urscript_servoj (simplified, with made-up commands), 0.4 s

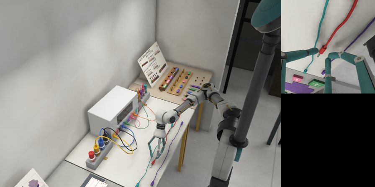R joints 69 58 -89 124 90 -57 -116, 430 -85 898, -10 50 -86, -99 3 14, 19, tips 0 -34 199, 6 3 200, -6 4 199. Torso joints 430. Base. Camera 20 981 2341, 35 -70 -62, -90 -44 0
servoj([1.1988, 1.0113, -1.5581, 2.1618, 1.5760, -1.0009, -2.0207])
rq_move(228)
set_thumb([0.000, -0.034, 0.199])
set_index([0.006, 0.003, 0.200])
set_middle([-0.006, 0.004, 0.199])
set_torso([0.430])
set_base([0.000, 0.000, 0.0000])

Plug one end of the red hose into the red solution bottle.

servoj([1.1762, 1.0018, -1.5720, 2.1739, 1.5095, -0.9685, -1.9843])
set_thumb([0.000, -0.034, 0.200])
set_index([0.006, 0.003, 0.199])
set_middle([-0.006, 0.003, 0.199])
set_base([0.000, 0.000, -0.0001])
